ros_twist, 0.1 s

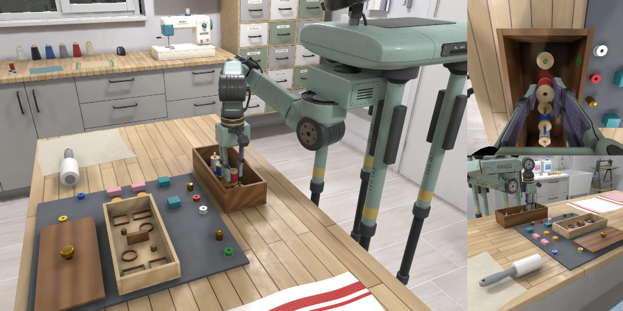R 516 -2 72, 0 0 -100, 100 0 0, 28. Base. Camera 871 841 585, -35 -82 -45, -92 39 0

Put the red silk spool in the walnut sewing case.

twist: {linear: {x: 0.001, y: 0.000, z: -0.070}, angular: {x: 0.00, y: 0.00, z: 0.00}}
gripper: {position: 0.022}
cmd_vel: {linear: {x: 0.000, y: 0.000}, angular: {z: 0.00}}
